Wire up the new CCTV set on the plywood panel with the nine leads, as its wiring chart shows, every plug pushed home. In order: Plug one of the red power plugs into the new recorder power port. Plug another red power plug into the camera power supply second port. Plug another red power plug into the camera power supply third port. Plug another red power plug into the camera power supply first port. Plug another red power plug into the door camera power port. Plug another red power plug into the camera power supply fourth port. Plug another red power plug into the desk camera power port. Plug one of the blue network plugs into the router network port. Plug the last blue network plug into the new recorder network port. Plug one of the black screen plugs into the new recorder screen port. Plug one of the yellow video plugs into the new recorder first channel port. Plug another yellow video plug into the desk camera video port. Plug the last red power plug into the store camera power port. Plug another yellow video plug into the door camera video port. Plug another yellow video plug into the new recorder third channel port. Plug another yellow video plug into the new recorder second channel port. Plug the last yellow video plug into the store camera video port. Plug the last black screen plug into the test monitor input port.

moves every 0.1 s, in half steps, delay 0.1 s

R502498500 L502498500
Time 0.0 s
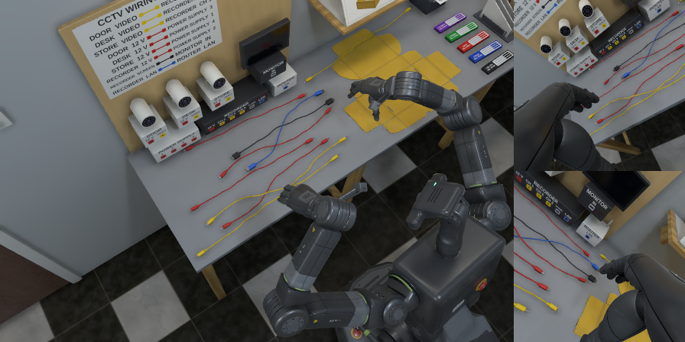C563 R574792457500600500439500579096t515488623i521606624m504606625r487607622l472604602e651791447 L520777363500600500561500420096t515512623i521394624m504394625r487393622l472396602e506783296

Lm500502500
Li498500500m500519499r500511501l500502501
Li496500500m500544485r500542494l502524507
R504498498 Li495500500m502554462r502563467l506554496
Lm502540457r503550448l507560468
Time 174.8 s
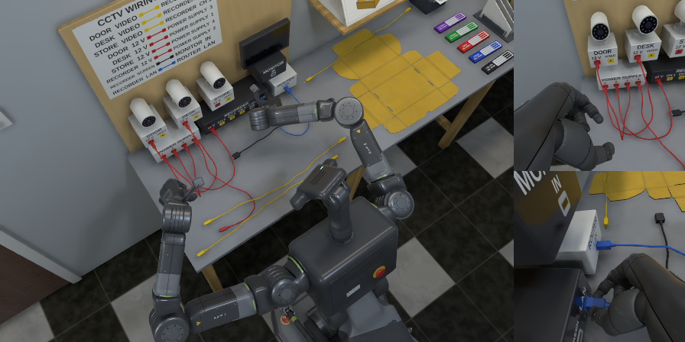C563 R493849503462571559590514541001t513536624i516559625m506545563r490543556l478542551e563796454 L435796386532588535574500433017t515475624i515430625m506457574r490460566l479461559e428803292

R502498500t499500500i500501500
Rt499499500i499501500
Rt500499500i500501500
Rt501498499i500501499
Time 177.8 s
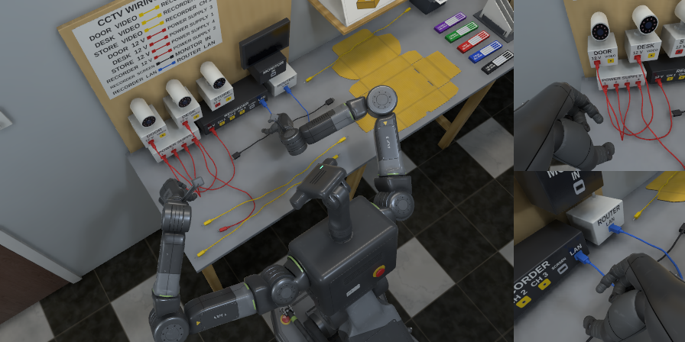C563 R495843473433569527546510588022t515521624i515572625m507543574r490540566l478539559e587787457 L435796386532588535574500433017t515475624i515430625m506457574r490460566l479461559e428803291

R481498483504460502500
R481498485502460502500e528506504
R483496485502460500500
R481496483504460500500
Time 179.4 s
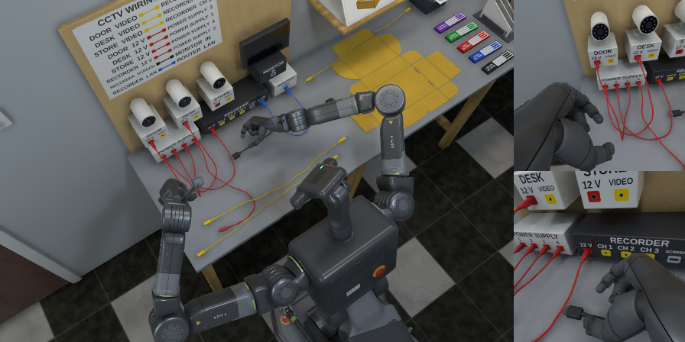C563 R476843458443570458441501581022t515521624i515572625m507543574r490540566l478539559e594786457 L435796386532588535574500433017t515475624i515430625m506457574r490460566l479461559e428803291

R500530498e495534514
R502516500e496516506
R502502498500500500500e500504502
hold
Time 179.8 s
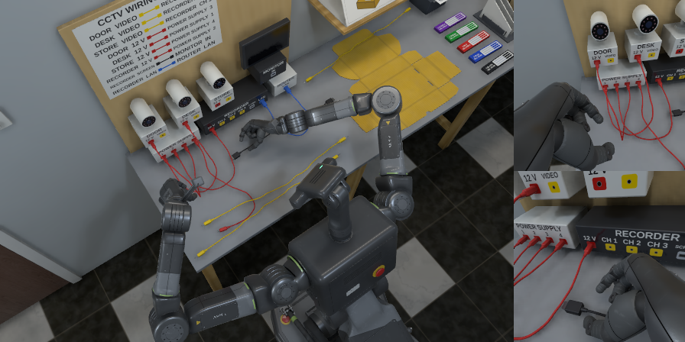C563 R476848457444570457439500579022t515521624i515572625m507543574r490540566l478539559e593791459 L435796386532588535574500433017t515475624i515430625m506457574r490460566l479461559e428803291

R504496500
hold
hold
R485508489504500496500
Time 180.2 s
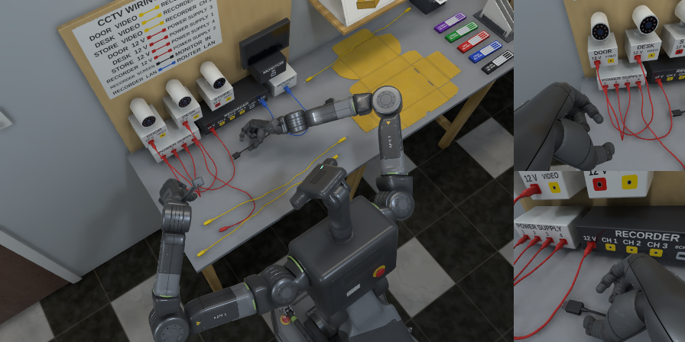C563 R476848457444570457439500579022t515521624i515572625m507543574r490540566l478539559e593791459 L435796386532588535574500433017t515475624i515430625m506457574r490460566l479461559e428803291

R470518476507500491500
R462526471507500491500
R466526477507500491500t500502500i500498500
R479528484t500508500i500492500
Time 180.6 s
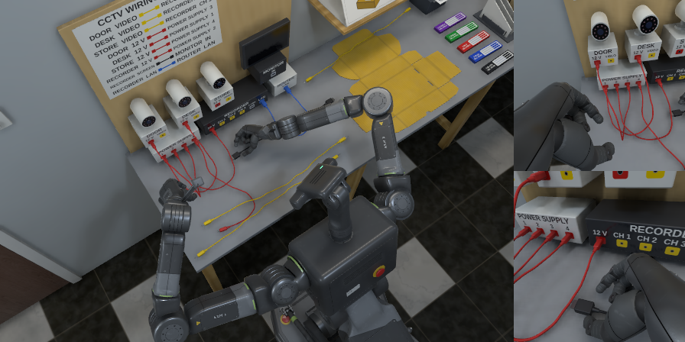C563 R469852453448575459439500579022t515521624i515572625m507543574r490540566l478539559e586792459 L435796386532588535574500433017t515475624i515430625m506457574r490460566l479461559e428803291

R489524491t500506500i500494500
R500516496t501506499i501494499r500500499l501501500
Rt500499500i500499500r499500500
Rt499502500i500497500l500500501
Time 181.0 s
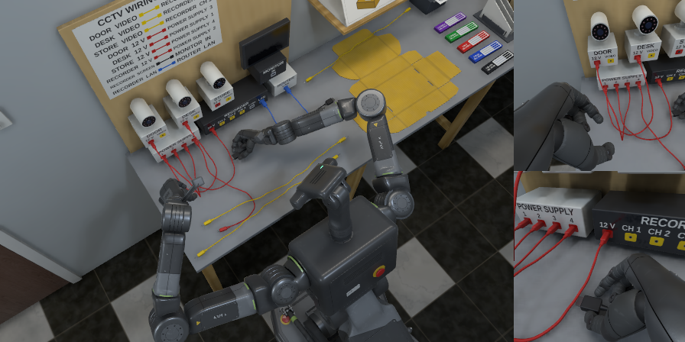C563 R467856452449576460439500579011t516528624i516565625m507543574r490540566l479539559e581795459 L435796386532588535574500433017t515475624i515430625m506457574r490460566l479461559e428803291

Rt499501501
Rt499502501i500497501
Rt499503500i500497500r501500500
R502504500t499505499i500495499l501500499
Rt500516496i502485495m500500498r500500497l501501498
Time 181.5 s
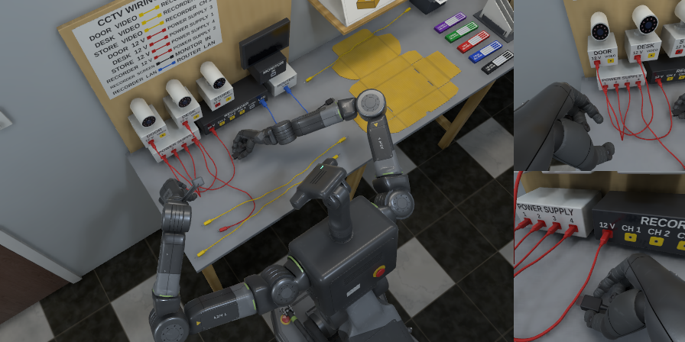C563 R467856452449576461439500579009t516529625i516563626m507543574r490540566l478539560e581795459 L435796386532588535574500433017t515475624i515430625m506457574r490460566l479461559e428803291

Rt501523492i504478491m500500497r500500497l501500497
Rm500500497r500500497l501500497
Rt500519493i502480492m500500497r500500497l501500497
Rt500518494i501481493m500500497r500500497
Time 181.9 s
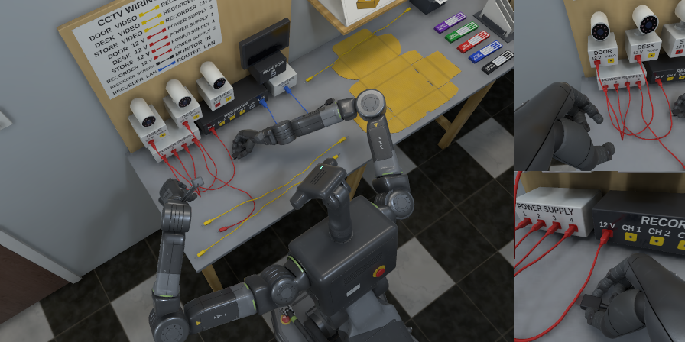C563 R467857452449576460439500579005t517532624i518561625m507543571r490540563l479539557e581795459 L435796386532588535574500433017t515475624i515430625m506457574r490460566l479461559e428803291

Rt500517494i502482493m500500497r500500497l500500498
R504498500t501517495i503483494m500500497r500500497l500500498
R510480505t500515495i502485495m500500497l500500498
R519458511500502500500m500500497r500501497l500501498e515460487 Le500500500
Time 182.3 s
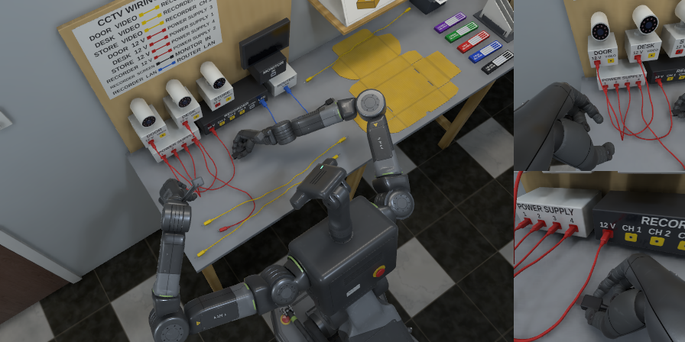C563 R467856452449576460439500579006t516532624i515561625m507543567r490540560l479539554e581795459 L435796386532588535574500433017t515475624i515430625m506457574r490460566l479461559e428803291

R523448514500512500500t500509497i502490497m500500497
R525456514500522500500t500505499i501494499m500501498l500501499
R525474514502532502500m500501500r499502500l500501500
R527490516502538502500i501493498
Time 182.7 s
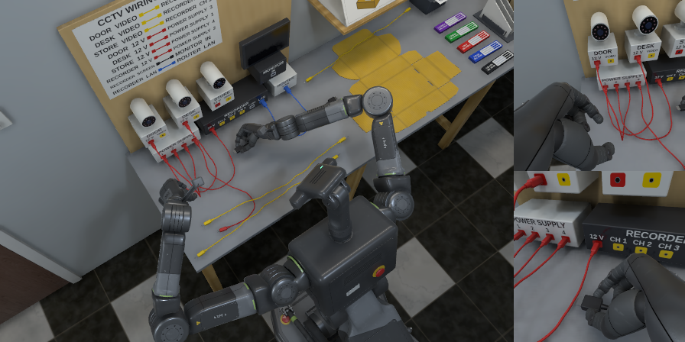C563 R471848454446576465445500584007t516531624i516562625m507544564r490541557l479540552e586789457 L435796386532588535574500433017t515475624i515430625m506457574r490460566l479461559e428803291

R525496516500538504500
R525496516500538504500
R525498514502538502500t501505499i500496499m500500501r500500501l500500501
R523498514502538502500m500500502e484492495
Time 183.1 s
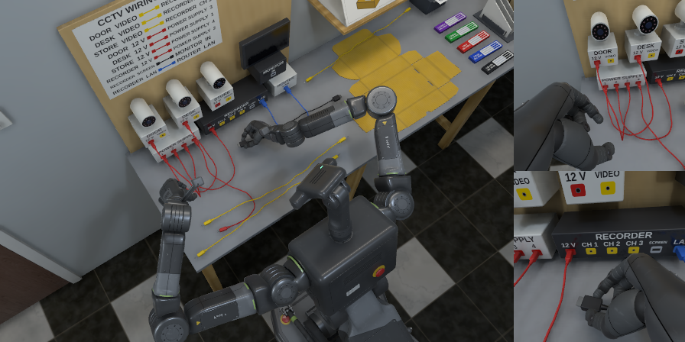C563 R475847459437575481470498595008t515530624i516561625m507545564r490543557l478541552e588790458 L435796386532588535574500433017t515475624i515430625m506457574r490460566l479461559e428803291

R523500514500538502500t501506498i501495498r500499501
R523498514500538502500t501505499i501495499
R525500514500538502500t500504499i500496499m499500501r500500501l501499501
R523498516502538502500t501507498i501493498
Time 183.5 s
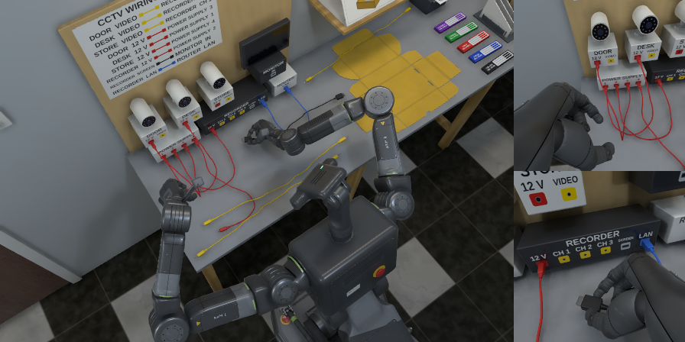C563 R480847463433575500498498600007t516531624i516562625m507544566r490542559l478541553e585789458 L435796386532588535574500433017t515475624i515430625m506457574r490460566l479461559e428803291

R523498514502538502500t501509498i502490497m500500499r500501499l501500499
R523498514500538502500t501510498i502490497m500500498r500501498
R523500514500538502500t501512497i502488496m500500497r500501497l500501498e465494489
R521498516500540502500t501510497i501490497e463490487
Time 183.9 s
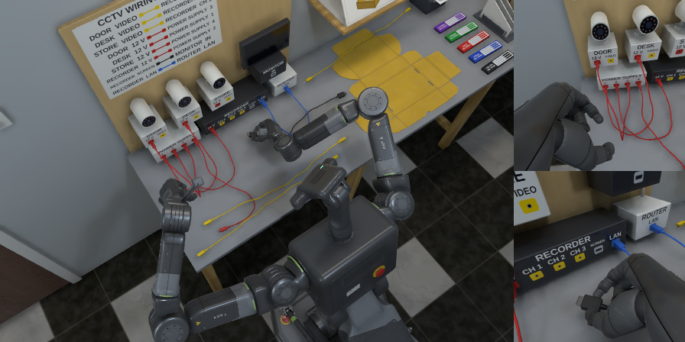C563 R485847467435573519525497597007t516531624i516561625m506544565r490543558l479541553e580788456 L435796386532588535574500433017t515475624i515430625m506457574r490460566l479461559e428803291

R521498516502538500500t500507498i500493498e461496487
R521496514502538502500t500505499i500495499
R523502514500538502500t500504499m500500501r500499501l500500501
R521498516500538502500m500500502r500499502
